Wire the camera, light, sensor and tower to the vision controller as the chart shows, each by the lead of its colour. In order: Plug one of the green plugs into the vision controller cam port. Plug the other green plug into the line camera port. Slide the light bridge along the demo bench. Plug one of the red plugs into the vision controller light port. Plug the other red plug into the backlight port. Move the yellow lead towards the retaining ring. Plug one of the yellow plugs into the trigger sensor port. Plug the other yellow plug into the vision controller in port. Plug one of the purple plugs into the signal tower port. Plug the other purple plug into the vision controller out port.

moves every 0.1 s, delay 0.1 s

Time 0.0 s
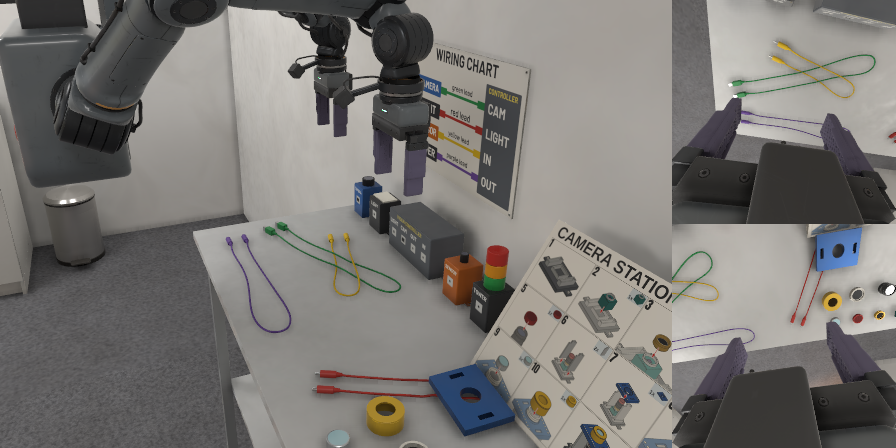C524 R526580479500600500536500407094e457502450 L500591591500600500536500407094e433513624

hold
R500499500 L500499500
R500495500e500495500 L500495500e500495500
R500490500e500490500 L500490500e500490500
R501486500e500485500 L501486500e500485500
R500482500e500482500 L500482500e500482500
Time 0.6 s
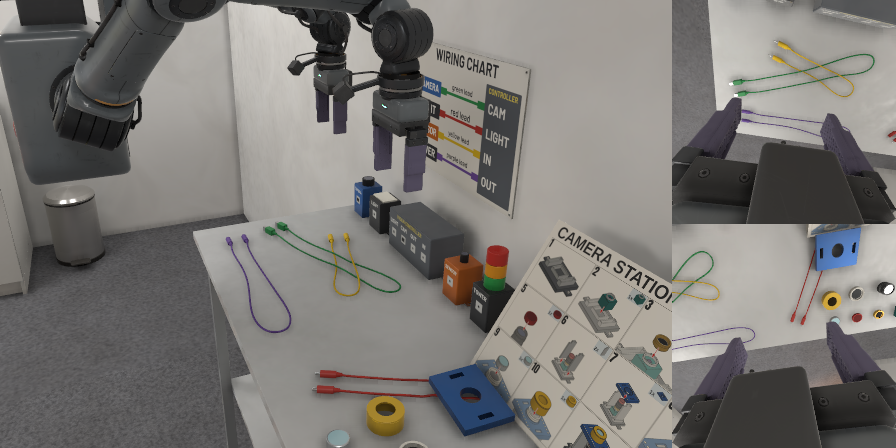C524 R526577479500600500536500407094e457498450 L500587591500600500536500407094e433510624

R500478500e500479500 L500478500e500479500
R500475500e499477501 L500474500e499477499
R500476500e499478501 L500475500e499478499
R500479500e500480501 L500479500e500480499
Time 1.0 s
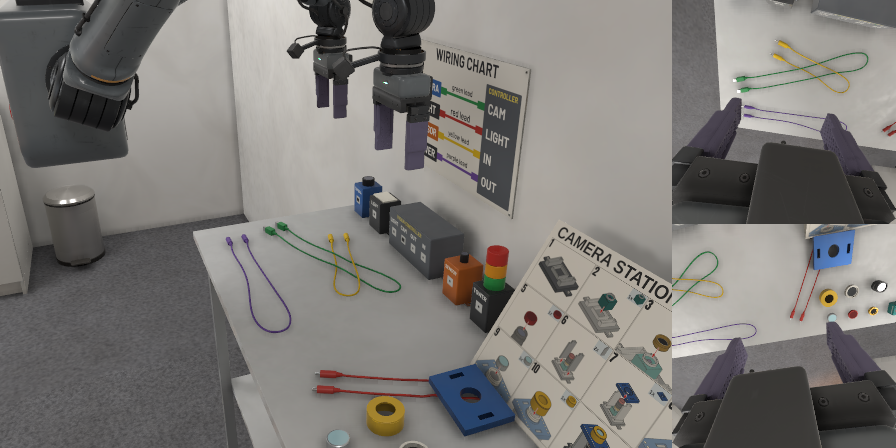C524 R526567479500600500536500407094e456488451 L500577591500600500536500407094e433500624

R500480500e500480500 L500481500e500481500
R500480500e500480500 L500480500e500480500
R500479500e500479500 L500479500e500479500
R500479500e500479500 L500479500e500479500
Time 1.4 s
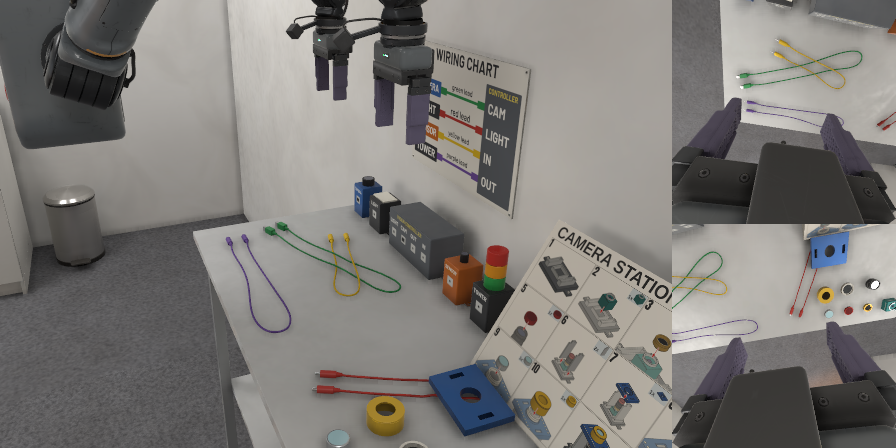C524 R526559479500600500536500407094e456481451 L500569591500600500536500407094e433493623

R500480500e500479500 L500480500e500480500
R500480500e500480500 L500480500e500480500
R500480500e500480500 L500481500e500480500
R500481500e500480499 L500481500e500480500
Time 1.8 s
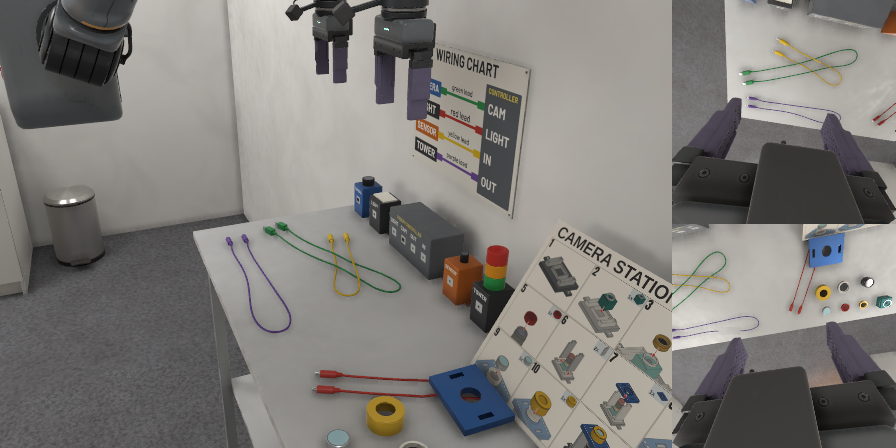C524 R526548479500600500536500407094e456470451 L500559591500600500536500407094e433482623

R500480500e500480500 L500480500e500480500
R500480500e500480500 L500480500e500480500
R500480500e500480500 L500480500e500480500
R500480500e500480500 L500480500e500480500
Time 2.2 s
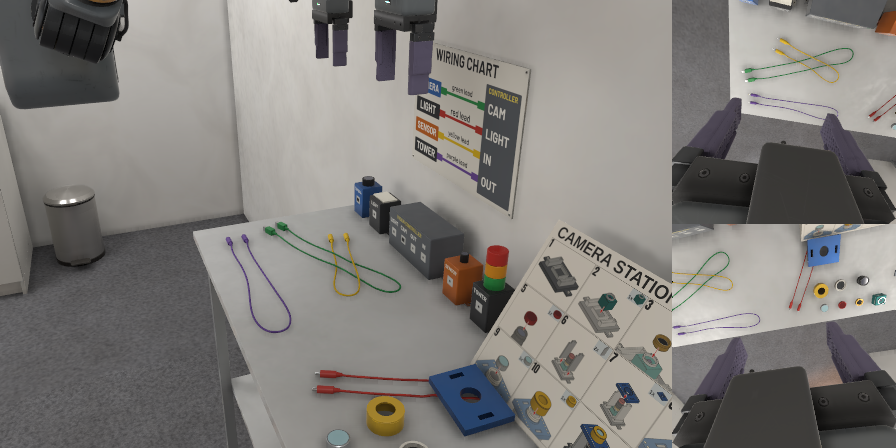C524 R526540479500600500536500407094e456461451 L500550591500600500536500407094e433473623

R500480500e500480500 L500480500e500480500
R500480500e500480500 L500480500e500480500
R500480500e500480500 L500480500e500480500
R500480500e500480500 L500480500e500480500
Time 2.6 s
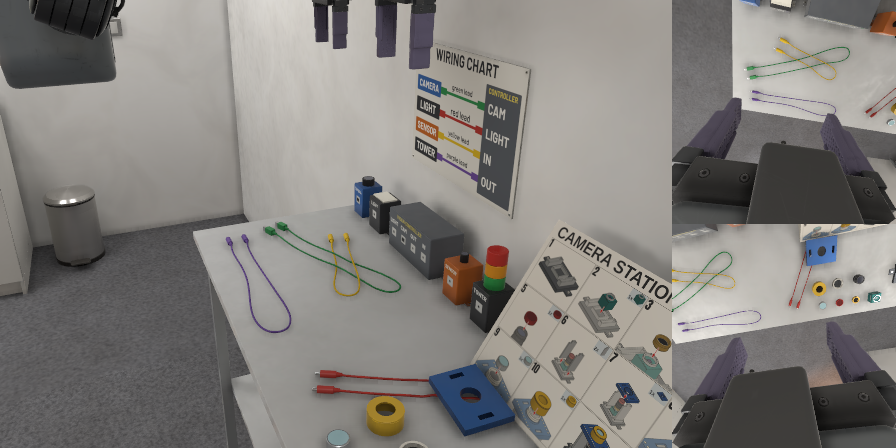C524 R526531479500600500536500407094e456452451 L500541591500600500536500407094e433464623

R500481500e500480500 L500481500e500480500
R500481500e500480500 L500481500e500480500
R500480500e500480499 L500480500e500481500
R500482500e501481499 L500482500e501482501
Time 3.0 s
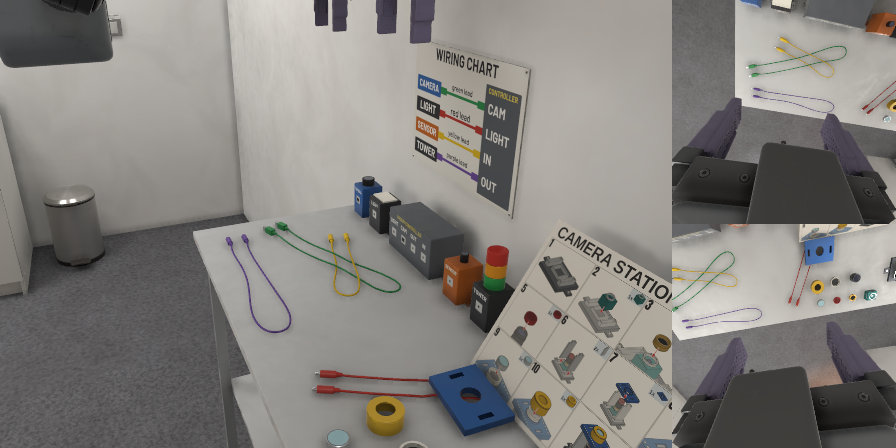C524 R526523479500600500536500407094e456446451 L500534591500600500536500407094e433457623

R500487500e501484498 L500487500e501484502
R500492500e501489498 L500492500e501489501
hold
hold
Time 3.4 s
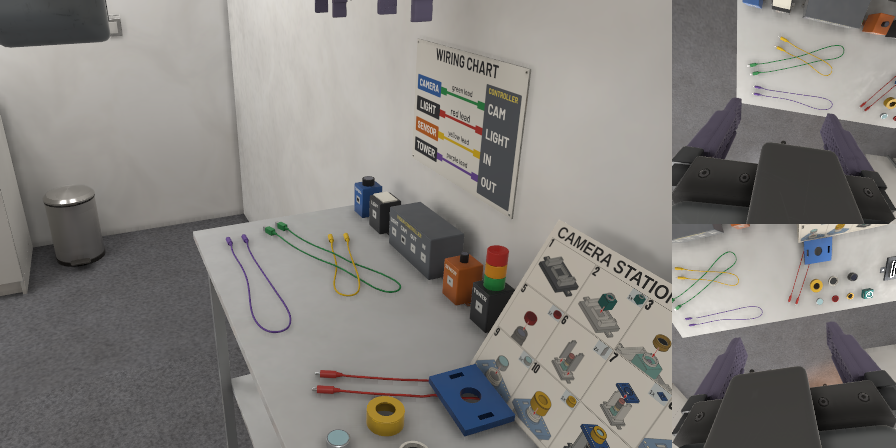C524 R526517479500600500536500407094e457439450 L500528591500600500536500407094e433451624

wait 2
R500499500
hold
L500500500500501500500
L499503499498503501500
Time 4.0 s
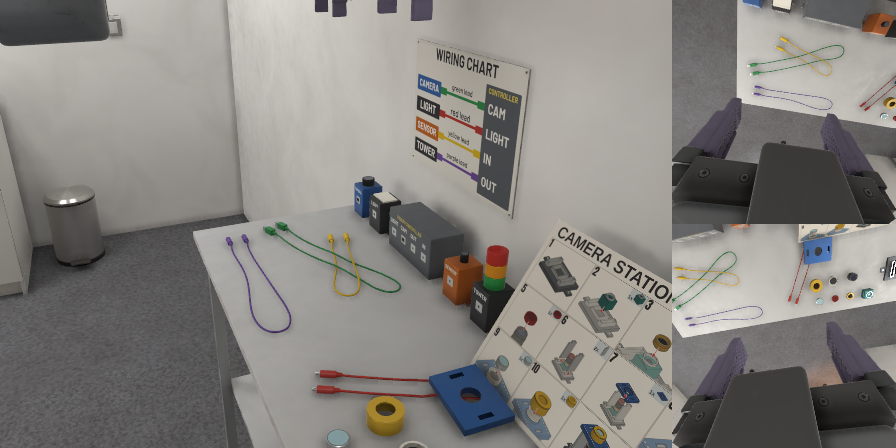C524 R526517479500600500536500407094e457439450 L500528591500600500536500407094e433451624

L498508499496505502500
L497513499495508502500e503512512
L495518498493511503500e505517515
L494521497491514503500e504520518
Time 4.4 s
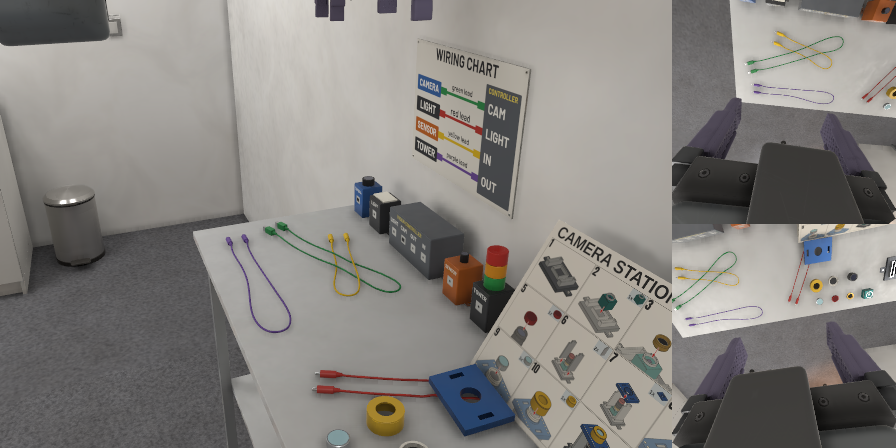C524 R526517479500600500536500407094e457439450 L499532590497600494527495404094e435455629

L493524497488516503500e504524521
L491528497486518502500e503529524
L490531498485520501500e502533525
L488533498483521500500e500537527
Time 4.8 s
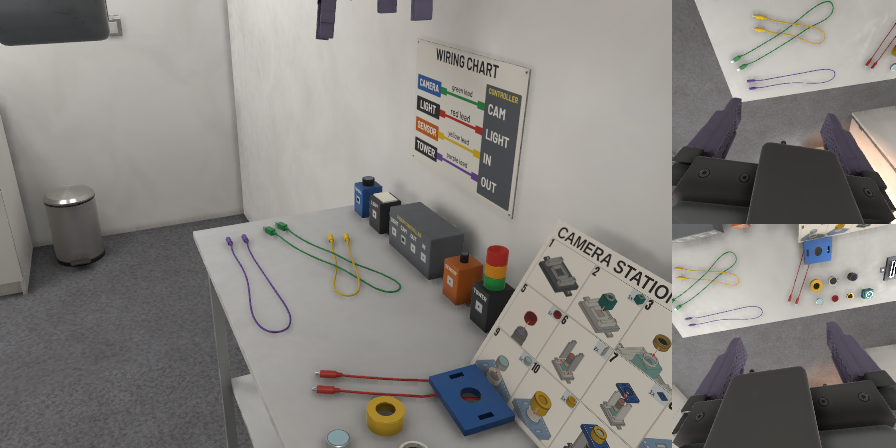C524 R526517479500600500536500407094e457439450 L495544589489597477502477403094e436468639

L487534499481521498500e497541529
L485535501480521496500e493545530
L483536503480520494500e489547530
L482538505479519491500e483548530
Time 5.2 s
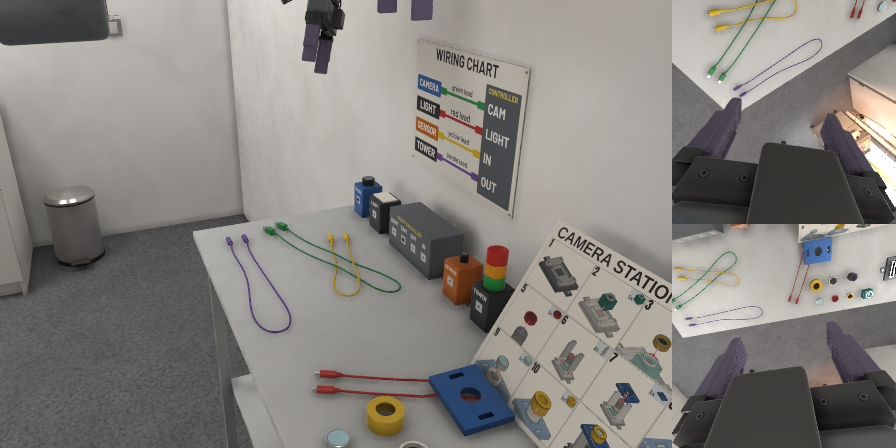C524 R526517479500600500536500407094e457439450 L489559589482588455471452417094e433487651

L481538507479518489500e479550528
L479539510480517487500e475549526
L476539513481515485500e470546526
L475538515482513483500e466543524
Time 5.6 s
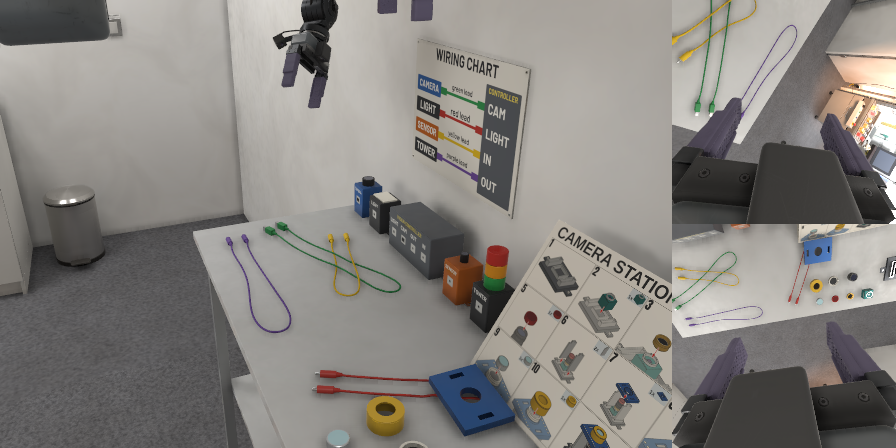C524 R526517479500600500536500407094e457439450 L480576593481574435442438447094e423508663

L473539517484511482500e464544520
L470538519486510482500e460540517
L469537521488508481500e458533516
L468535522491507481500e457528514
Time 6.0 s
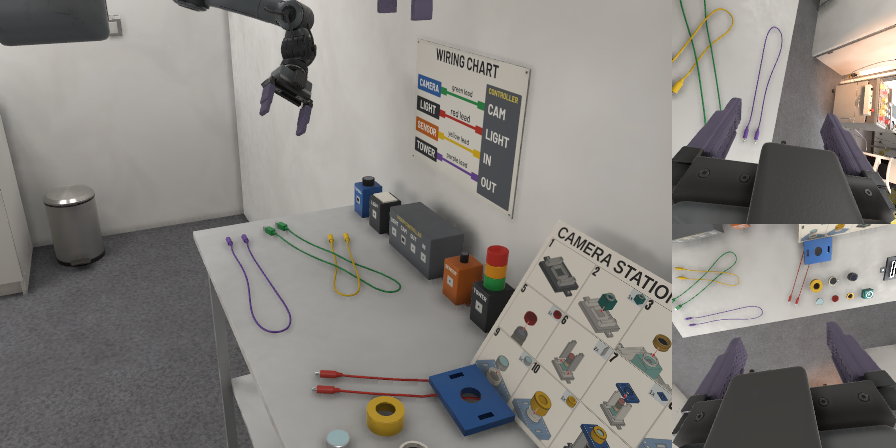C524 R526517479500600500536500407094e457439450 L468593601487561422420447472094e406525671

L466533523494506481500e458524513
L466531523495506482500e459519510
L466528522497505483500e461514509
L468525521499504485500e462511507
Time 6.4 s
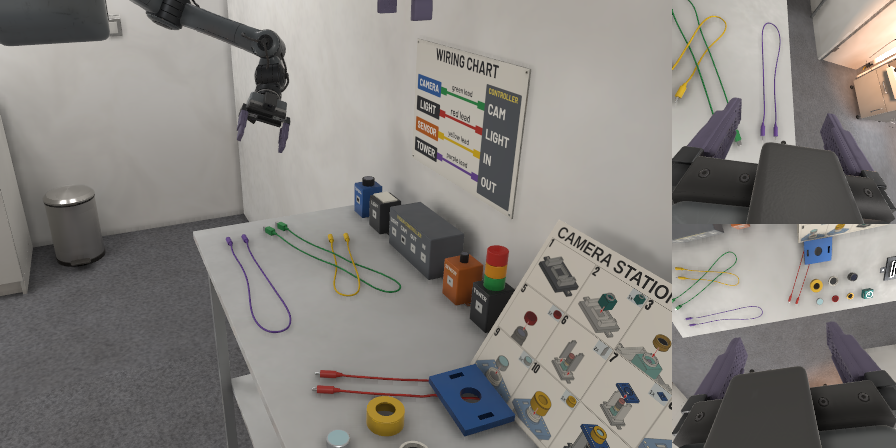C524 R526517479500600500536500407094e457439450 L455605610495556417407467484094e392532675

L469522520500504486500e467508506
L471519518500504488500e472504505
L474516516501504490500e476502504
L478513513501504491500e480501503
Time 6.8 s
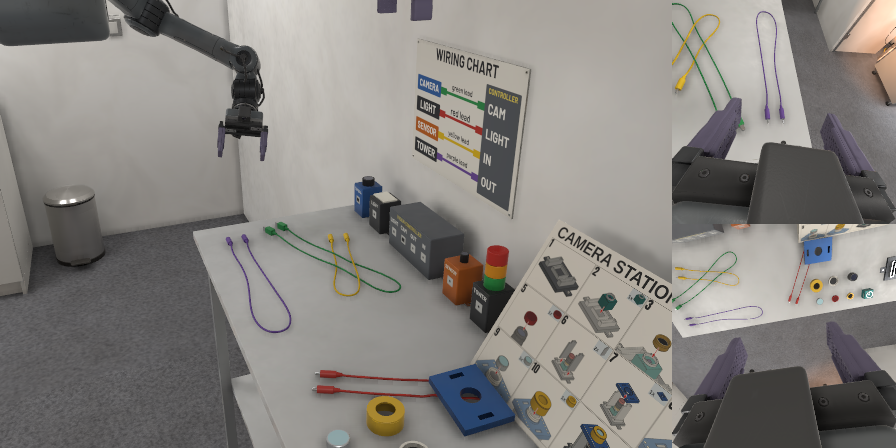C524 R526517479500600500536500407094e457439450 L441615619501555417401488490094e377536678

L483510510501503493500e484501502
L488506508501502495500e488500501
L492504505501501497500
L496502502
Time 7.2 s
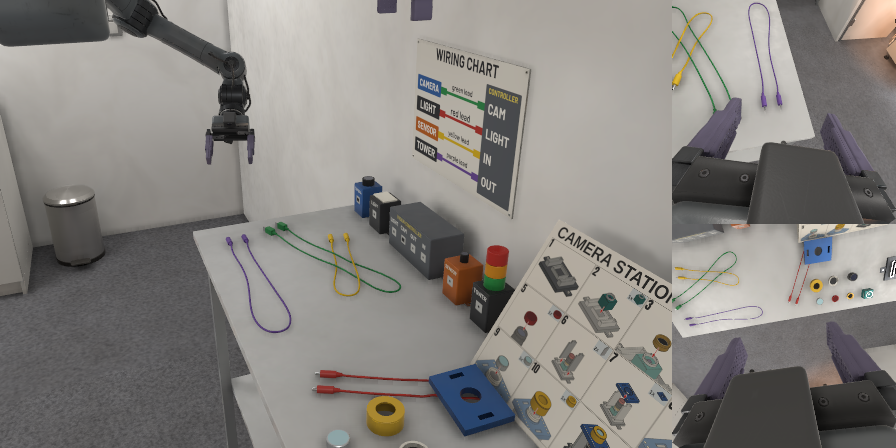C524 R526517479500600500536500407094e457439450 L434620624504556417400499495094e370536679

hold
hold
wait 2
R500501499
R500503497501499500500
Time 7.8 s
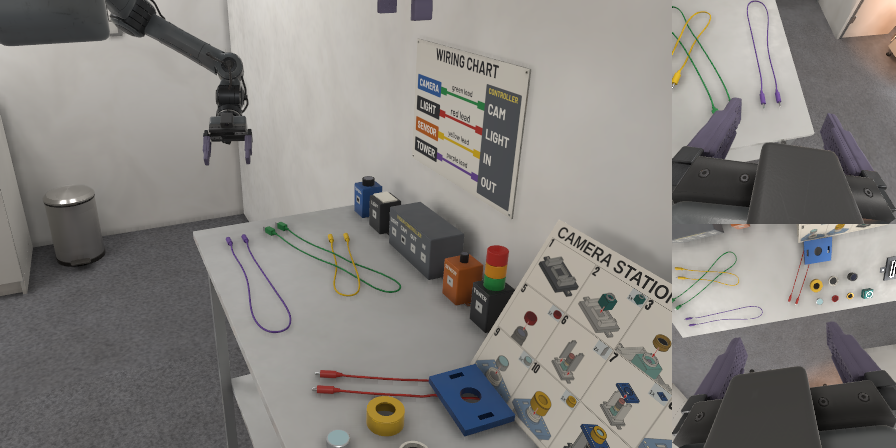C524 R526517479500600500536500407094e457439450 L432620624504556418400500495094e369536680

R501505494501498499500
R501507492502497499500
R501510491502496499500
R501512489502495499500
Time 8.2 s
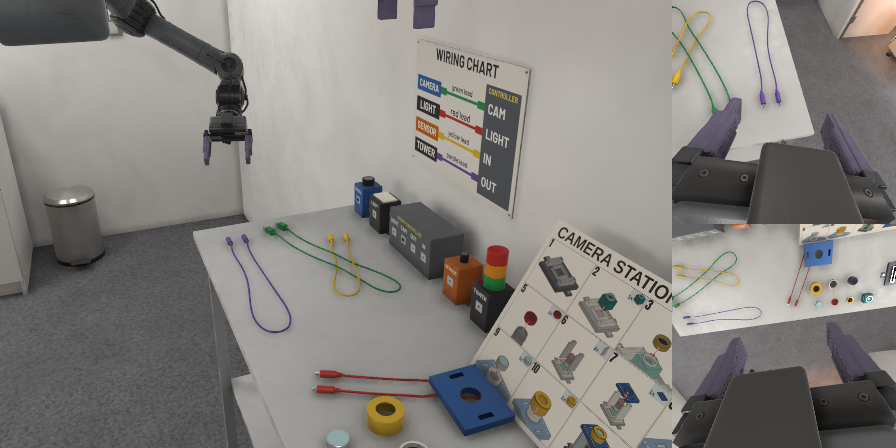C524 R526520475501600503540502409094e456441446 L433620624504556418400500495094e369536680

R501514488503495498500e497515481
R501517487504494498500e497519478
R500520486504493497500e496520478 L500500500
R500523486504493497500e494521478
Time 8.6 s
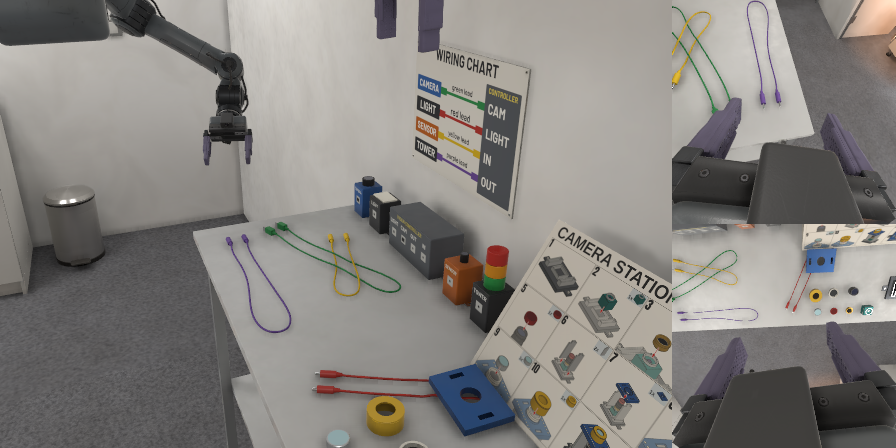C524 R526528469504600508549505413094e454448438 L433620624504556418400500495094e369536680

R499525488504492497500e494524478
R499528489505491496500e493528477
R498531491505491496500e492531477
R497533493505491495500e492534478
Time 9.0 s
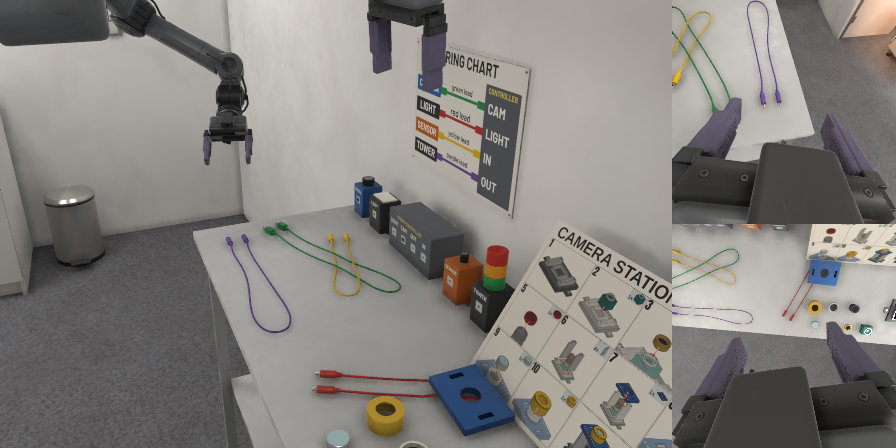C524 R526538465507599515559508419094e452457430 L433620624504556418400500495094e369536680

R497536496506490494500e490536478
R496538501506489494500e490539480
R495539505506489494500e491544483
R494540510506488493500
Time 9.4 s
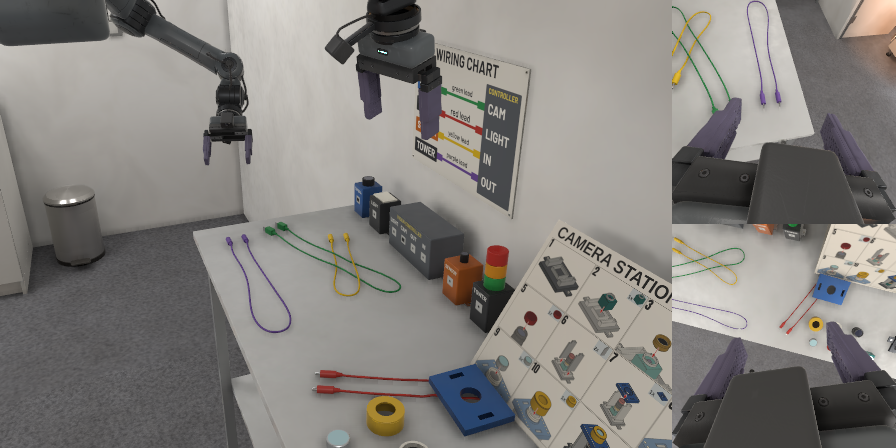C524 R524557465513596526573509432094e447478420 L433620624504556418400500495094e369536680

R494540515506488492500
R493540521506488491500
R493539527507489491500e487555495
R493538533507489491500e488554500
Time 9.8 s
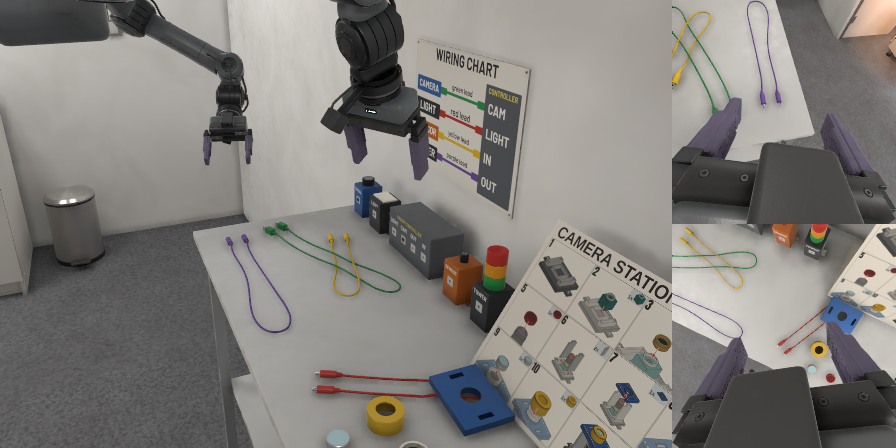C524 R521574474519590538585505447094e442499416 L433620624504557418400500495094e369536680

R493535539506488490500e488556505
R492531545506488489500e489556510
R491528550507489488500e488554514
R489528551506490488500e487553518
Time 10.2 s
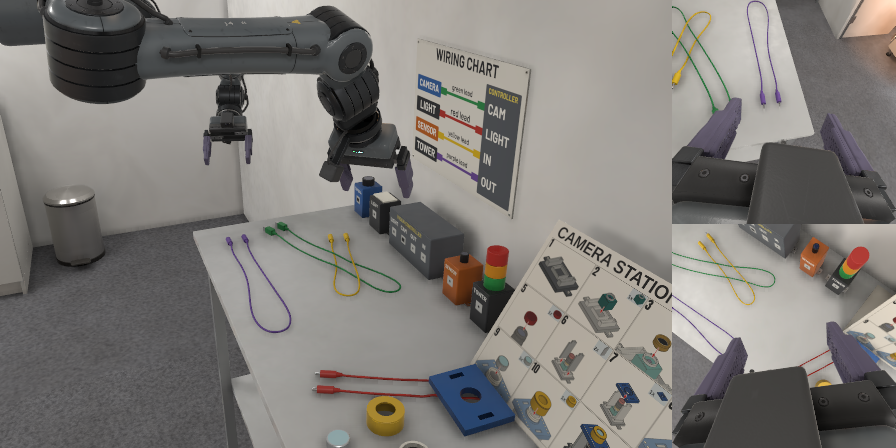C524 R518588493525582551593494464094e437524420 L433620624504556418400500495094e369536680

R485531549503490489500e485552522
R480534547500491490500e483550525
R475535546498491491500e480547528
R470537544496491493500e478544530
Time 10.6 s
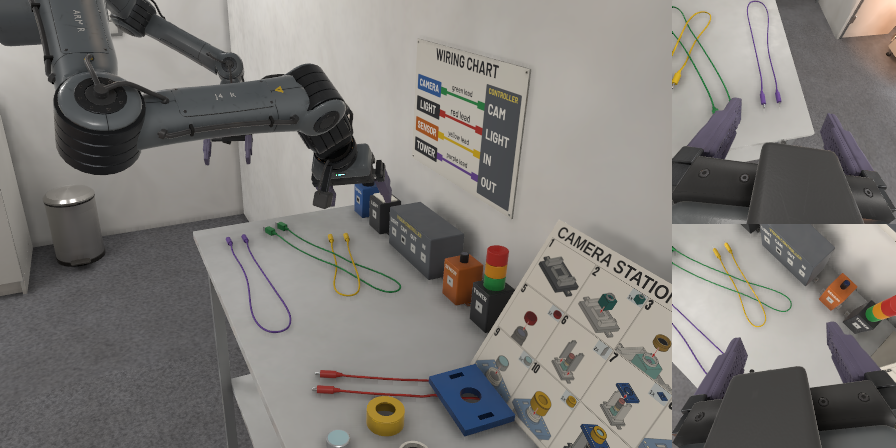C524 R511601512529578555595481476094e432541428 L433620624504556418400500495094e369536680

R464541541493492495500e474541532
R457544537490493497500e470537533
R451541535489494499500e468533533
R449535535489493501500e468529535
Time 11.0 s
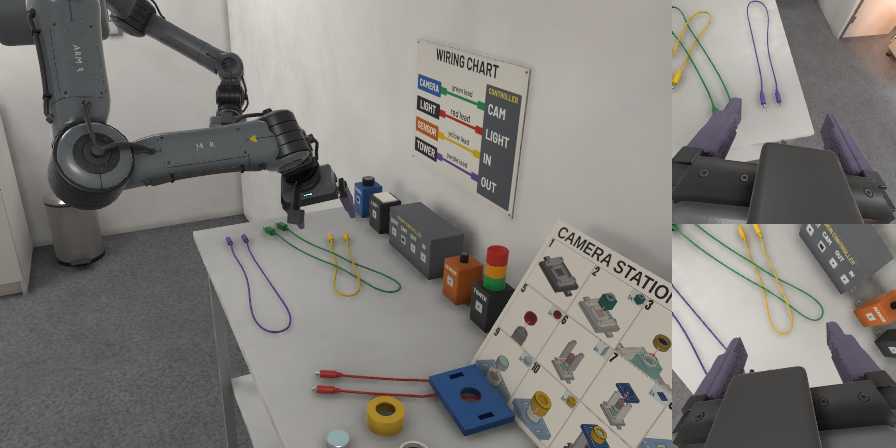C524 R492621531527583548596473492094e418562445 L433620624504556418400500495094e369536680

R449528535489492502500e468525536
R449521535490492502500e468520536
R449515533491491503500e469517536
R451509532491491504500e470513536
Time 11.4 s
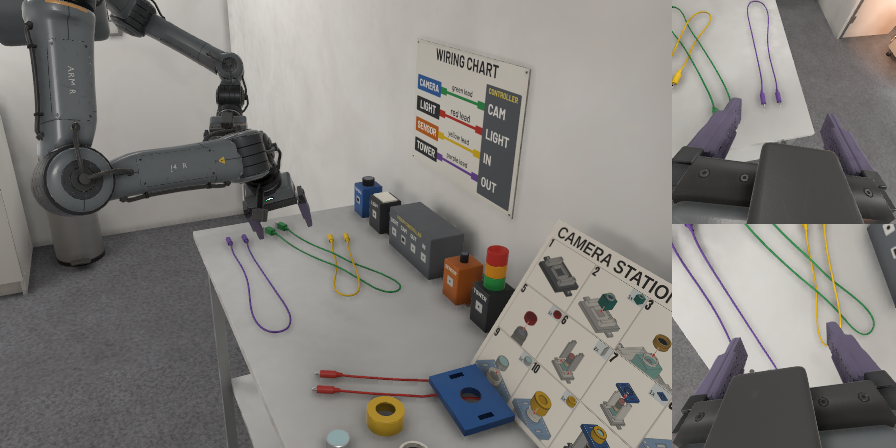C524 R472630545520590539597476506094e407570457 L433620624504556418400500495094e369536680

R453504531492490504500e472510535
R456499530493490504500e474507534
R459496527493490504500e475504533
R462492525494491505500e477502531
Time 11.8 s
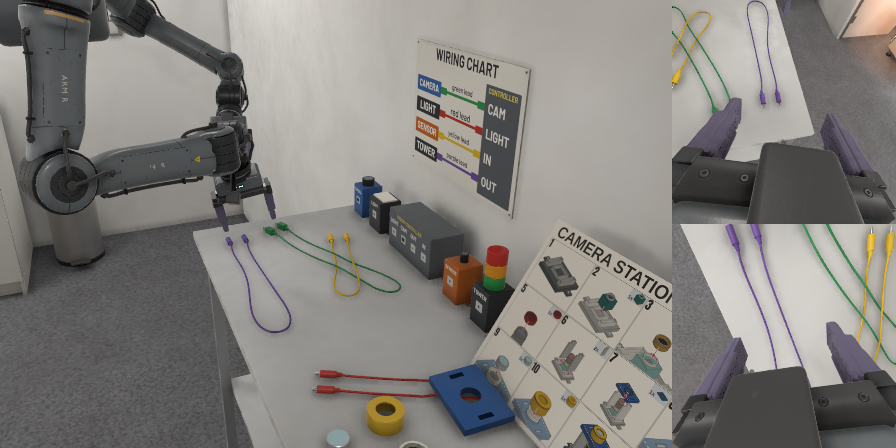C524 R450631560508595529595485525094e392575476 L433620624504556418400500495094e369536680

R465490522495491505500e479500529
R469489520496491504500e481499526
R472488518497492504500e483499524
R476488515497493504500e485498522
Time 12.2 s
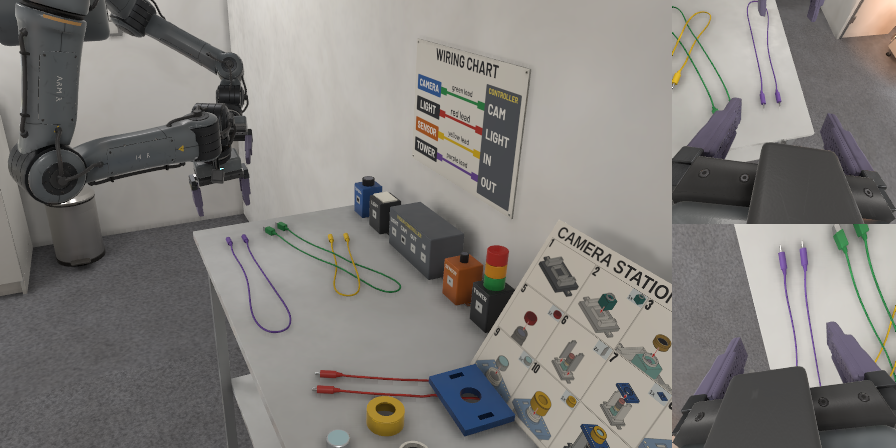C524 R437627568499597524592492537094e386575485 L433620624504556418400500495094e369536680

R480489513497493504500e488497519
R483490511498494503500e490497516
R487491509499495502500e492497513
R490492507499496502500e494498510
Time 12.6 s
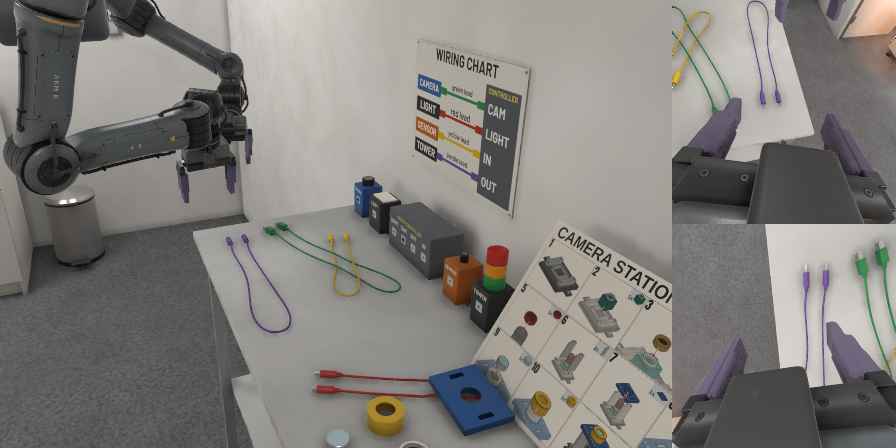C524 R429622574492598520589498546094e380573494 L433620624504556418400500495094e369536680

R493494505e496498507
R496497502499499501500e498499504
Re499500502
hold
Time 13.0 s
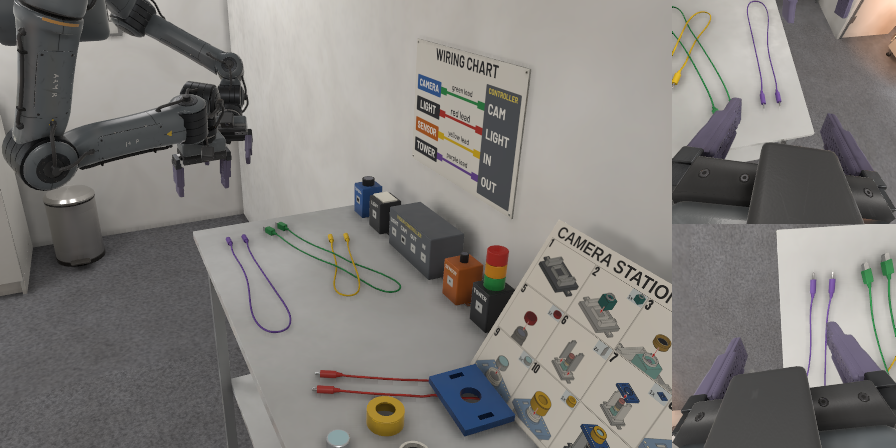C524 R426620576489598519587500549094e379573497 L433620624504556418400500495094e369536680

hold
hold
B502501500
B511503502
B524507505
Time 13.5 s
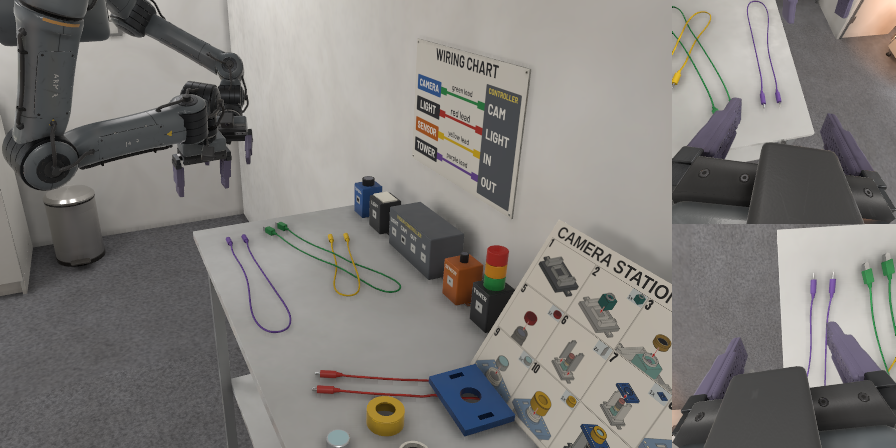C524 R427620576489598519587501549094e379573497 L433620624504556418400500495094e369536680

B537511507
B547514509
B553516511
B557517512
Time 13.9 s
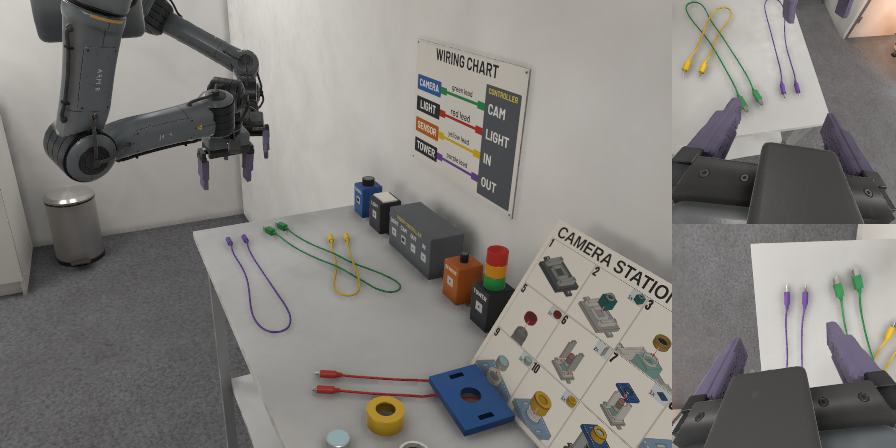C524 R440620588489598518586500551094e392573507 L445620637506556418400500492094e378536689

B558517511
B556517511
B550515510
B542512508
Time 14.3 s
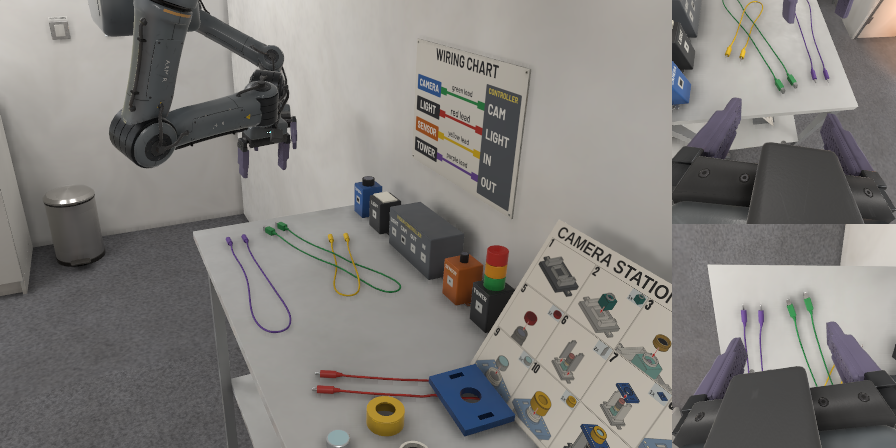C524 R462620609488598518584500554094e418573528 L465620658509557418401500489094e397536709

B531509506
B518506504
B506502501
hold
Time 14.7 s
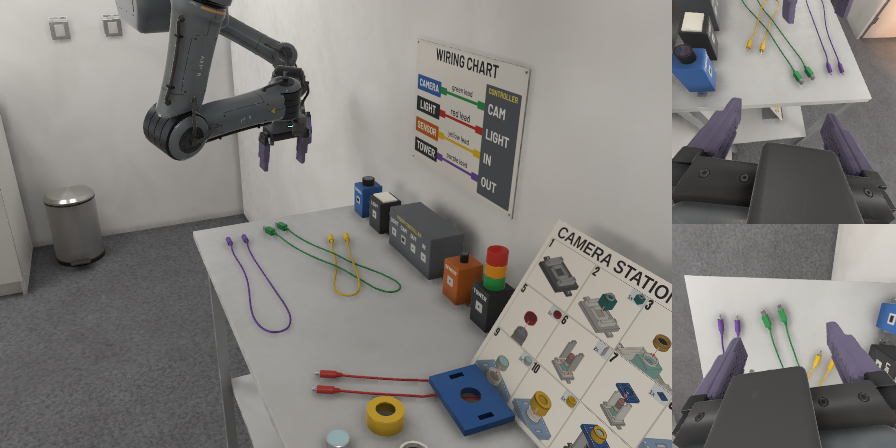C524 R468620616488598518583500555094e426573534 L471620665510557418401500488094e403536715

hold
hold
hold
hold
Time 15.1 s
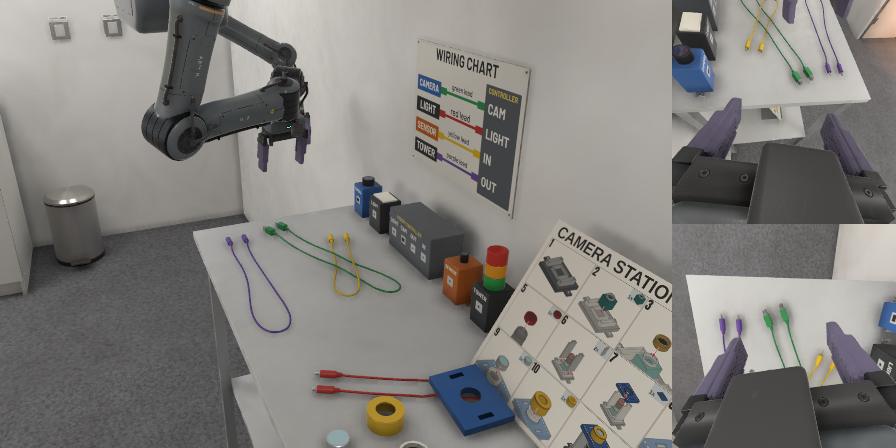C524 R468620615488598518583500555094e426573534 L470620664510556418401500488094e403536715

hold
R500502501
R501507503501498499500
R501514506501496497500e518505497
R501522506501494497500e527508497
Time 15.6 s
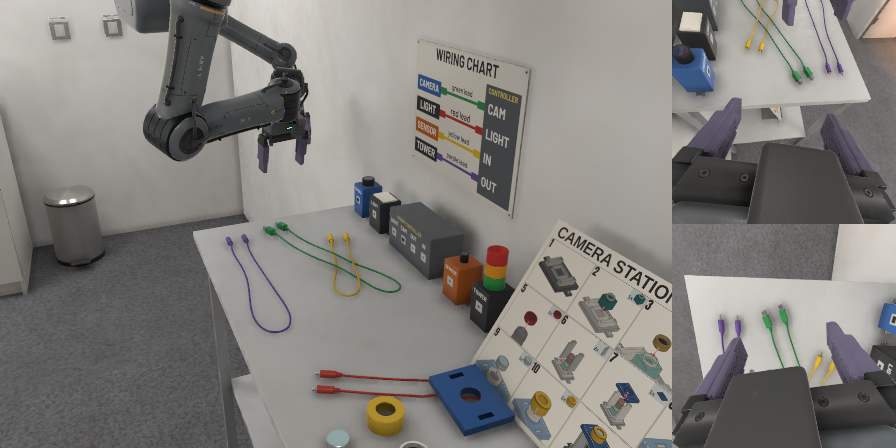C524 R468622616489598518582499557094e430574533 L470620664510556418401500488094e403536715

R500528503501493498500e532508496
R499530497501493500500e534507495
R499527491500494503500e531504496
R499521489498495503500e524502498
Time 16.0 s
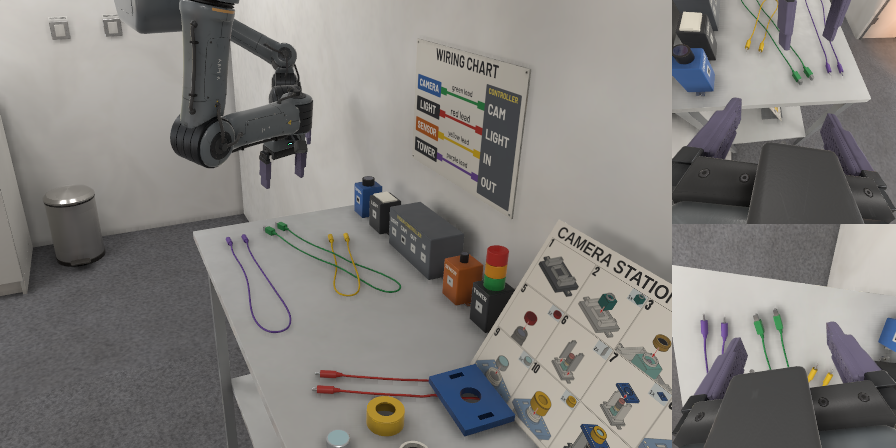C524 R468634617489598518576497565094e445577530 L470620664510556418401500488094e403536715

R499512492498497502500e514501499
R499505496e504501501
R500501499500500501500e500500501
hold
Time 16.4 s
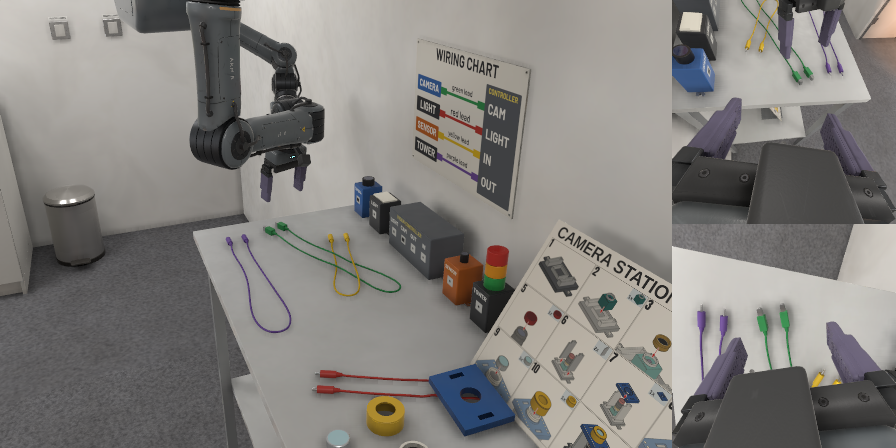C524 R468639614486598516574500568094e448577530 L470620664510556418401500488094e403536715

hold
R499504501500500500460
R499508500500500500460
R501511499500500500460
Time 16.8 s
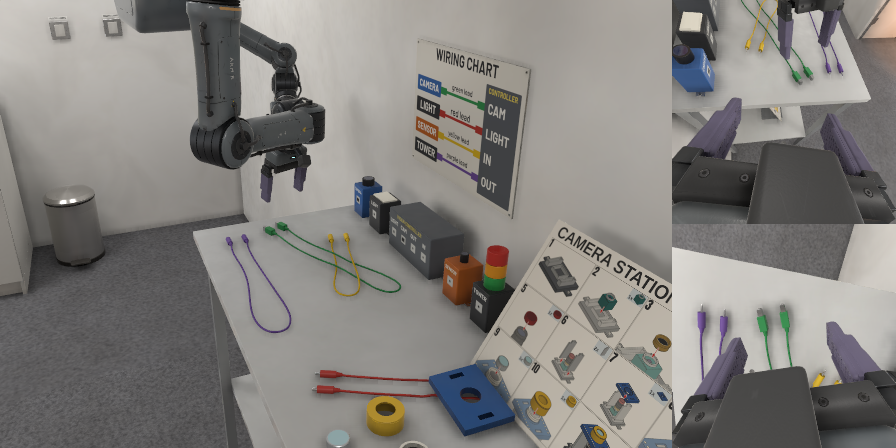C524 R467640614485598516574500568094e451577529 L470620664510556418401500488094e403536715

R500513500
R500515500500501500460
R500515500500501500466
R500514500
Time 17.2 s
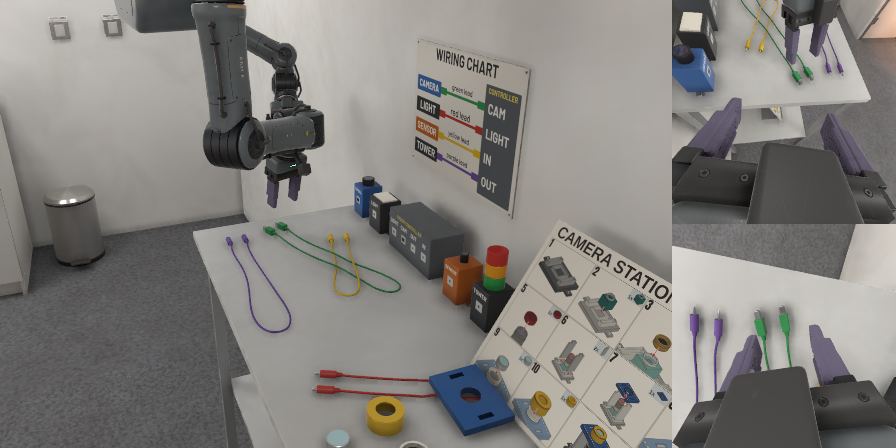C524 R467646614485598516574500567042e457577526 L470620664510556418401500488094e403536715

R500514500
R500515500
R500515500
R500514500
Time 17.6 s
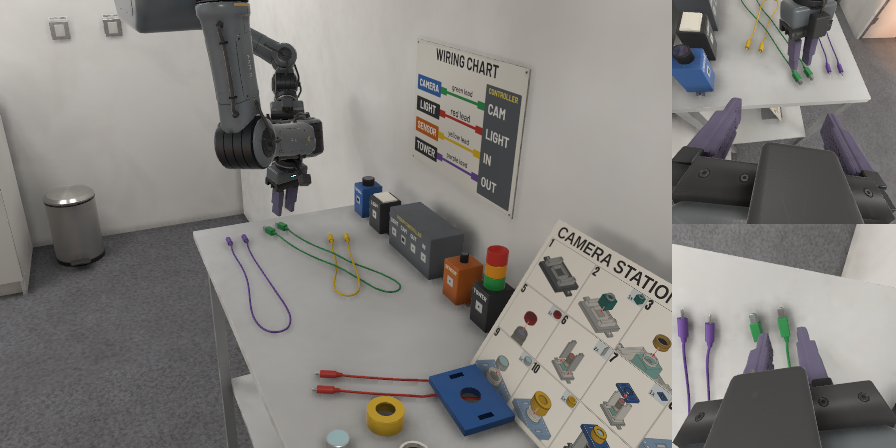C524 R467652614485598516574500567030e462577524 L470620664510556418401500488094e403536715

R500514500
R500514500
R500513500
R500511500
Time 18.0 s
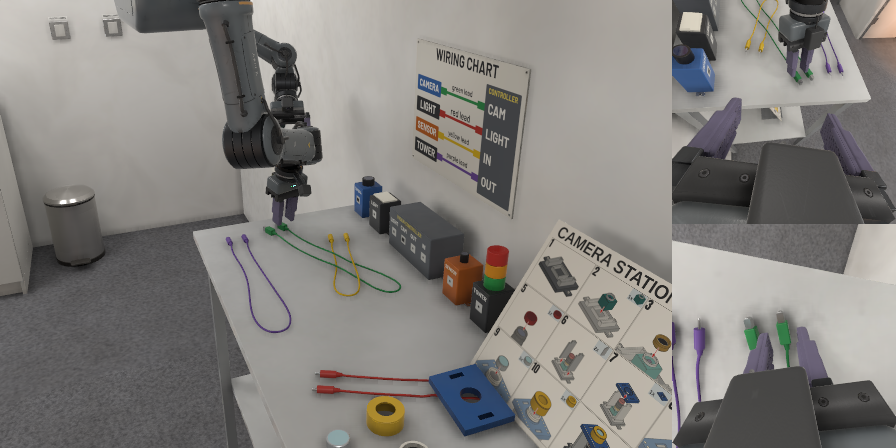C524 R467658614485598516574500567030e464576525 L470620664510556418401500488094e403536715

R500509499
R500506500
R500505500
hold
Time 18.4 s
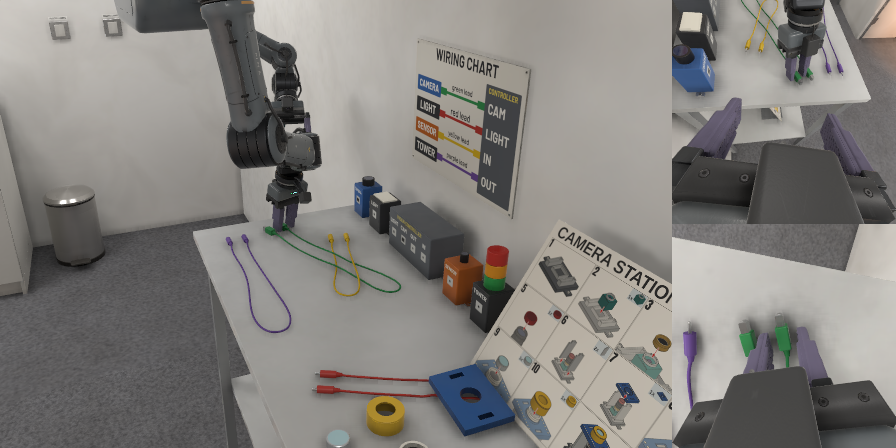C524 R467662614485598516574500567030e466576525 L470620664510556418401500488094e403536715

hold
R500500500501500500470
hold
hold
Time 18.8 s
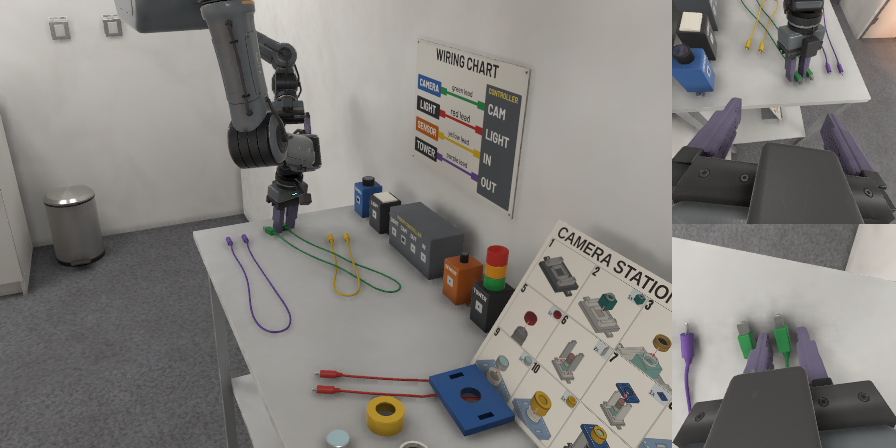C524 R467663614485598516574500567030e466576525 L470620665510556418401500488094e403536715

hold
hold
hold
hold
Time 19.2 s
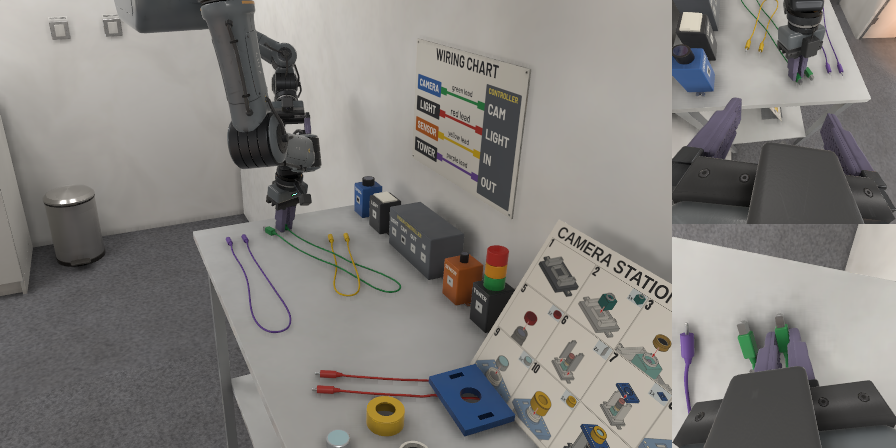C524 R467663614485598517574500567013e466576525 L470620664510556418401500488094e403536715

hold
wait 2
R500486500500501500500 L506502489499500500460
R503471498500504501500 L513504476497501500460
R512460490501515502500 L517505466493501499460
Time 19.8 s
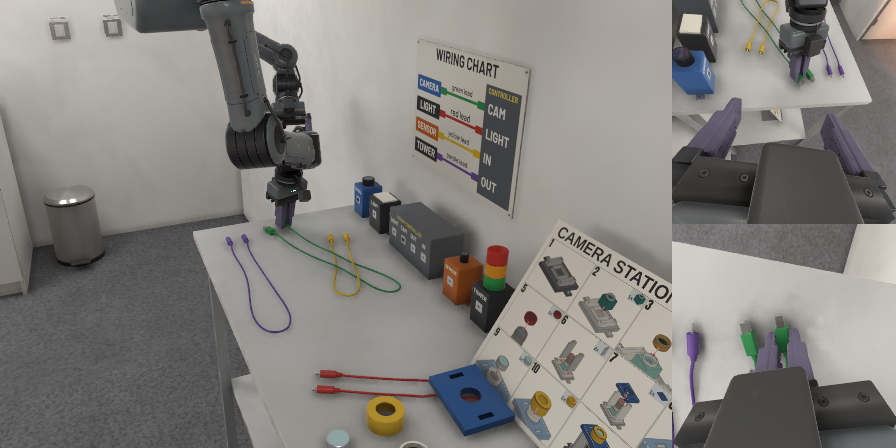C524 R468656614485597517576500565013e463576523 L473621659510555417401500488094e405538713

R522456483502525502500 L518504463490502499500
R530457476503527502500 L517503461486503499460
R536461474503527502500e457499496 L518502463484503498460
R535467476503527501500 L516502466483503498467
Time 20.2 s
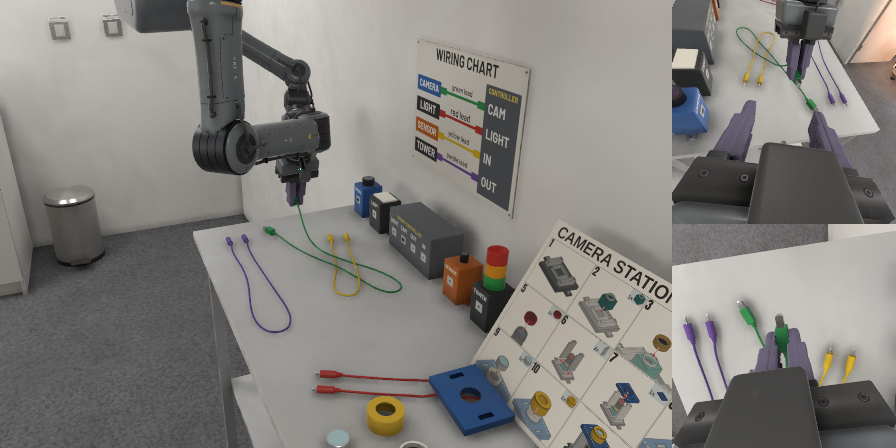C524 R478640606490596526593500537013e452576517 L480622645508540409400499492055e414545707

R529472481502525501500 L513501467483503499500
R522478492502519501500 L513501464484503499500
R512486503501512500500 L514502463486503499500
R505493505 L513504462491502499500
